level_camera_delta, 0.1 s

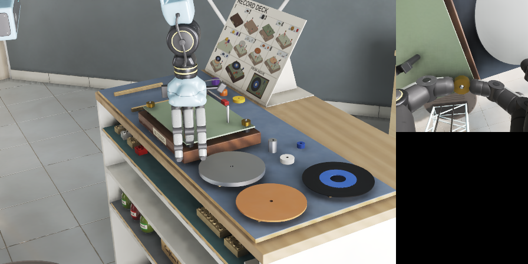R -51 720 1501, 0 100 -1, 6 -1 -100, 19, tips 0 -23 158, 30 96 175, 0 19 159, -30 97 175. Base. Camera 795, -2 42 91, 100 4 0

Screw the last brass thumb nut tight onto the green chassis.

R500500500500500500485t500505498i500498501m500494498r500498501 B500500500
